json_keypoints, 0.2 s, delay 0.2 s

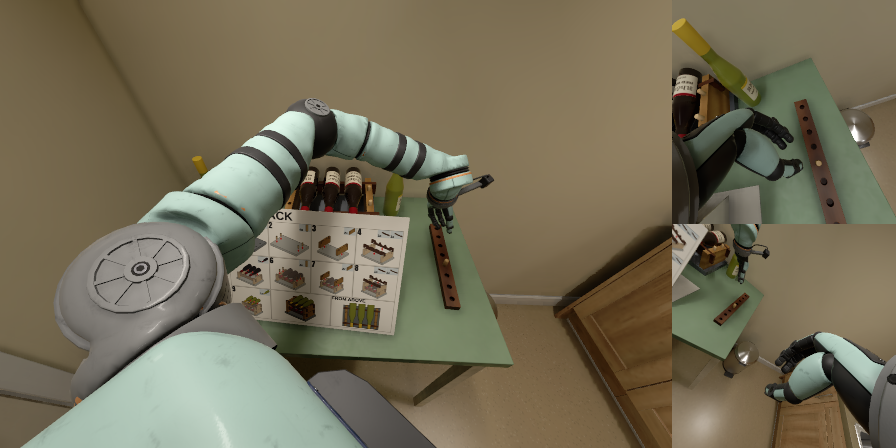R 345 -257 351, 0 0 -100, 92 38 0, 26, tips 12 20 105, 20 59 105, 6 59 105. L 579 139 154, 1 -50 -87, -52 -74 42, 24, tips 13 -21 104, 20 -58 106, 5 -58 105. Base. Head 42 46. Camera 66 53 640, 50 46 -73, 67 -75 -2
{"right": {"points": [344.9, -256.9, 471.2, 323.5, -266.0, 351.3, 366.0, -248.6, 351.2], "thumb": [12.5, 20.1, 104.8], "index": [20.0, 58.7, 104.9], "middle": [5.5, 58.6, 105.2]}, "left": {"points": [578.1, 199.1, 257.6, 567.6, 122.5, 163.2, 590.7, 155.4, 144.3], "thumb": [12.9, -20.8, 104.3], "index": [20.4, -57.6, 105.6], "middle": [5.3, -58.0, 105.4]}, "base": [0.0, 0.0, 0.000], "head": [0.728, 0.800]}

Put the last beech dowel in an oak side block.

{"right": {"points": [344.7, -257.3, 471.2, 323.0, -266.4, 351.3, 365.9, -248.8, 351.2], "thumb": [12.5, 19.6, 104.8], "middle": [5.5, 59.1, 105.1]}, "left": {"points": [583.0, 137.7, 223.6, 568.9, 93.0, 110.9, 595.0, 127.8, 102.5], "thumb": [13.0, -20.7, 104.4]}, "base": [-0.1, 0.1, 0.000], "head": [0.727, 0.800]}
